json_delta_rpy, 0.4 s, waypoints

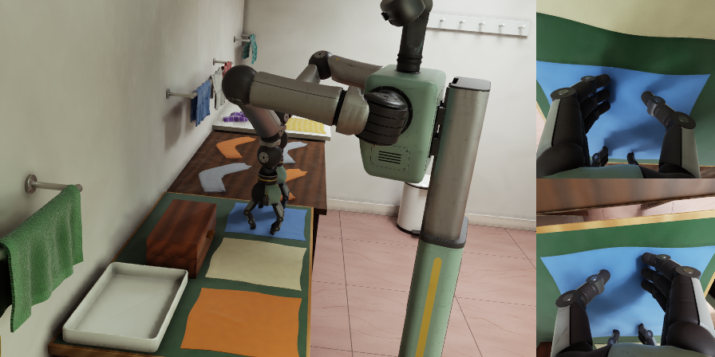R 459 -146 20, 0 1 -100, -96 -27 -1, 45, tips 0 -32 145, 23 31 146, 0 30 147, -23 31 146. L 415 27 19, 0 0 -100, 96 28 0, 45, tips 0 33 145, 23 -30 146, 0 -30 146, -23 -30 146. Base. Camera -126 1535 733, 32 -89 -33, -93 -36 8

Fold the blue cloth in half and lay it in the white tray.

{"right": {"position": {"x": 0.1, "y": 0.1, "z": -2.3}, "rotation": {"roll": 0.1, "pitch": -0.6, "yaw": 0.6}, "thumb": {"thumb_x": 0.0, "thumb_y": 1.0, "thumb_z": -0.6}, "index": {"index_x": 0.0, "index_y": 0.1, "index_z": -0.1}, "middle": {"middle_x": 0.0, "middle_y": 0.1, "middle_z": -0.1}, "ring": {"ring_x": 0.0, "ring_y": 0.0, "ring_z": -0.1}}, "left": {"position": {"x": 0.1, "y": 0.4, "z": -2.6}, "grip": 0.35, "thumb": {"thumb_x": 0.0, "thumb_y": -1.0, "thumb_z": 0.0}, "index": {"index_x": 0.0, "index_y": 0.1, "index_z": 0.7}, "middle": {"middle_x": 0.0, "middle_y": 0.1, "middle_z": 0.7}, "ring": {"ring_x": 0.0, "ring_y": 0.1, "ring_z": 0.7}}, "base": {"forward": -0.2, "left": 0.0, "turn_left": 0.0}}
